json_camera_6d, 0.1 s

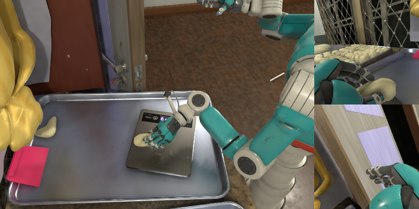R 135 -258 766, -85 46 -27, -53 -71 47, 63, tips 10 -8 81, 14 69 82, 3 70 83, -8 70 80, -19 69 68. L -25 88 798, -80 42 43, 21 -48 85, 15, tips 11 -19 81, 14 -45 82, 2 -45 82, -8 -41 81, -19 -41 72. Camera 1586, 1 -68 -73
{"right": {"position": [0.135, -0.258, 0.766], "rotation": [-0.025, -0.541, -0.841, -0.528, -0.707, 0.470], "gripper": 0.063, "thumb": [0.010, -0.008, 0.081], "index": [0.014, 0.069, 0.082], "middle": [0.003, 0.070, 0.083], "ring": [-0.008, 0.070, 0.080], "little": [-0.019, 0.069, 0.068]}, "left": {"position": [-0.025, 0.088, 0.798], "rotation": [-0.566, -0.772, -0.289, 0.212, -0.476, 0.854], "gripper": 0.015, "thumb": [0.011, -0.019, 0.081], "index": [0.014, -0.045, 0.082], "middle": [0.002, -0.045, 0.082], "ring": [-0.008, -0.041, 0.081], "little": [-0.019, -0.041, 0.072]}}

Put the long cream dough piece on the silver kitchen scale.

{"right": {"position": [0.135, -0.258, 0.766], "rotation": [-0.024, -0.540, -0.841, -0.528, -0.707, 0.470], "gripper": 0.063, "thumb": [0.010, -0.008, 0.081], "index": [0.014, 0.069, 0.082], "middle": [0.003, 0.070, 0.083], "ring": [-0.008, 0.070, 0.080], "little": [-0.019, 0.069, 0.068]}, "left": {"position": [0.001, 0.094, 0.812], "rotation": [-0.540, -0.801, -0.258, 0.283, -0.461, 0.841], "gripper": 0.000, "thumb": [0.011, -0.023, 0.081], "index": [0.014, -0.044, 0.082], "middle": [0.003, -0.044, 0.082], "ring": [-0.008, -0.040, 0.080], "little": [-0.018, -0.042, 0.072]}}
